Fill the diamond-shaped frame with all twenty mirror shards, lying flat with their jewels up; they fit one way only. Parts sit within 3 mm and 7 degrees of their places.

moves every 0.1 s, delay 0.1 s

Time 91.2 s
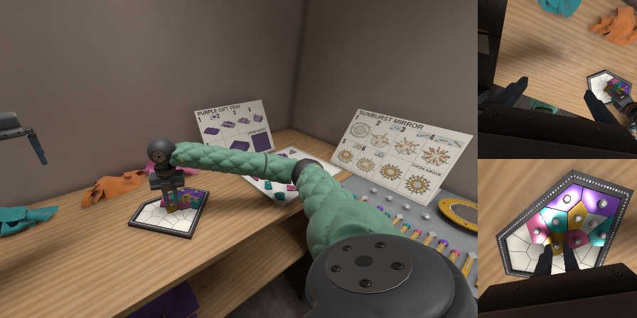C529 R443628403500600500598500518021e567597404 L370565358500600500568500573110e335524237

R534487527500503500500
R541489534500504500500
R546491537500504500500
R548493539500504500500
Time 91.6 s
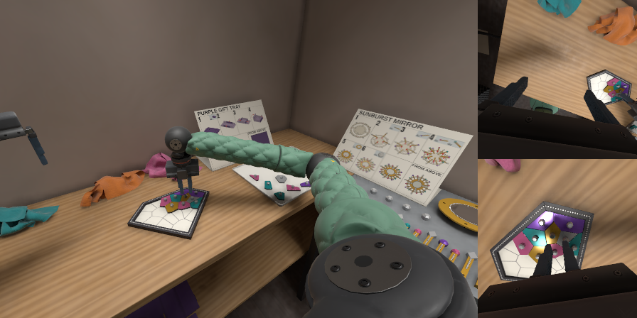C529 R456622414500600500599500514021e580590403 L370565358500600500568500573110e335524237

R551493542500504500500
R551494541500504500500
R552495542501504500500
R551496542501504500500
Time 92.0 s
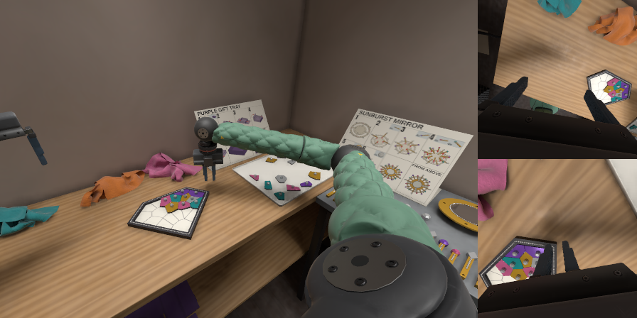C529 R477620432500600499600500508021e598580397 L370565358500600500568500573110e335524237

R551496542500504499500
R551496541500504500500
R552497541501504500500
R552497542501504500500
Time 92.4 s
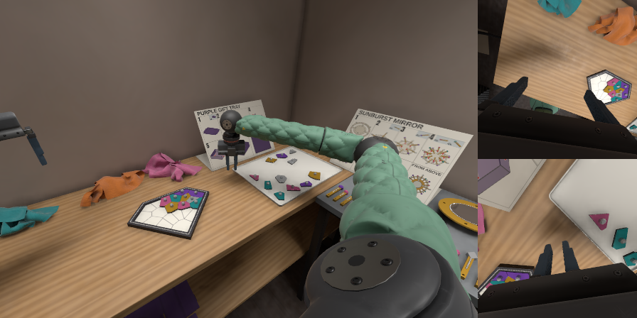C529 R499620450500600499600500503021e612571391 L369565358500600500568500573110e334524237

R551497542500504499500
R551498541500504499500
R551499541501504500500
R552499542501504500500
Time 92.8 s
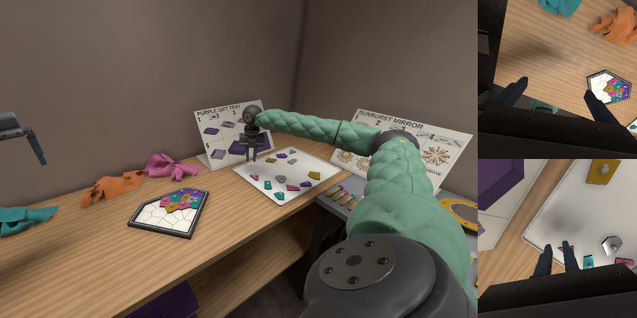C529 R521619468500600499600500497021e619564387 L369565358500600500568500573110e334524237

R552499542501504500500
R552500541501504500500
R551501541501504500500
R552501542501504499500
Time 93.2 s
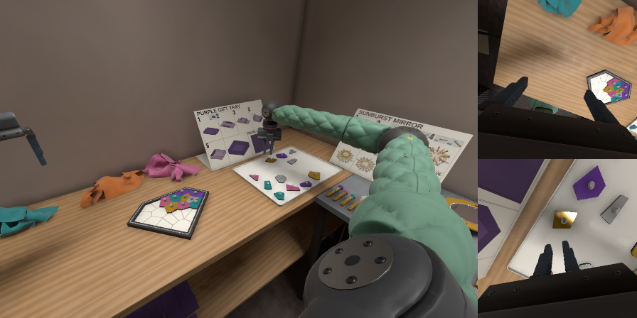C529 R544620486499600499600501491021e622562385 L369565358500600500568500573110e334524236

R550502541500503499500
R548503539500504499500e478516514
R544504536501504500500e476516515
R537503531501504500500
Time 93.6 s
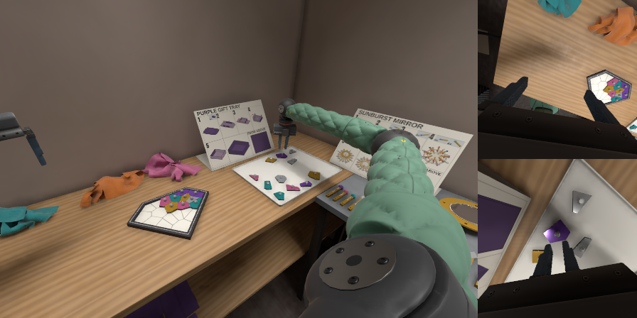C529 R566622504500600498599500485021e618565388 L369565358500600500568500573110e334524236

R532506525501503499500
R521508517501502499500
R512509509501502499500
R504508503
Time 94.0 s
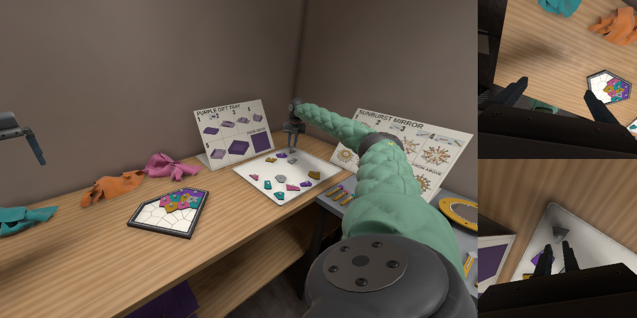C529 R580624515499600499598500481021e611569392 L369565358500600500568500573110e334524236

R501505500
hold
R500499498
hold
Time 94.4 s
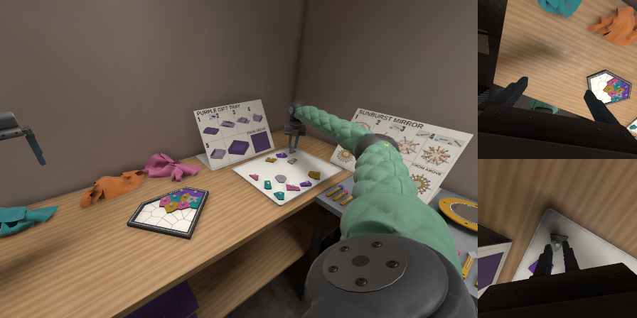C529 R581628516500600499598500480021e610570392 L369565358500600500568500573110e334524236

hold
R500504498
R500509498
R500510498
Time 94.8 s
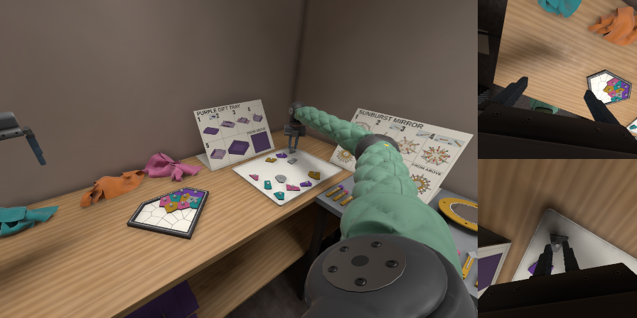C529 R581630516500600499598500480021e610570392 L369565358500600500568500573110e334524236

R500506499
R500503498
hold
hold
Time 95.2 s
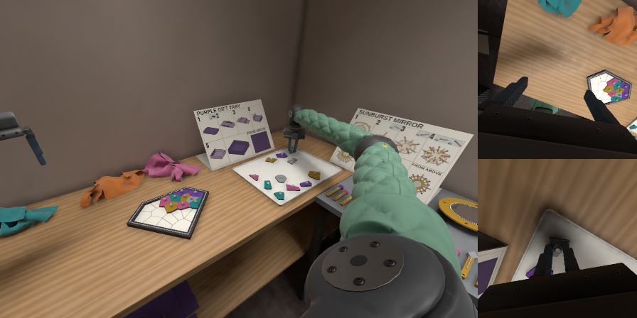C529 R581633516500600499598500480021e610571392 L369565358500600500568500573110e334524236

R500497498500501500480
R500498499
hold
hold
